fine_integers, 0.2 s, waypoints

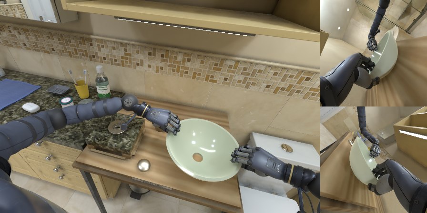R 536 -365 982, 38 50 -78, -10 86 50, 25, tips 15 27 124, 21 66 125, 4 67 125, -12 68 122, -28 70 109. L 550 -85 983, 33 -54 -77, 19 84 -50, 25, tips 16 -26 124, 21 -66 125, 4 -67 125, -13 -68 122, -28 -70 109. Camera 107 -207 1481, 72 31 -62, 44 -89 7
53555,-36458,98248,161,26338,7447,2491,1471,2701,12429,2096,6646,12548,414,6738,12545,-1237,6827,12173,-2762,6991,10907,55015,-8461,98337,1307,26406,-7793,2516,1559,-2619,12404,2116,-6574,12521,371,-6697,12518,-1293,-6826,12194,-2768,-7029,10943

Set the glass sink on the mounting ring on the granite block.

53589,-36049,97532,158,26333,7406,2692,1466,2575,12452,2093,6618,12535,416,6715,12541,-1241,6865,12178,-2752,7024,10906,55022,-8902,97621,1147,26459,-7661,1832,1517,-2935,12375,2116,-6538,12516,369,-6655,12517,-1294,-6776,12195,-2761,-7050,10940
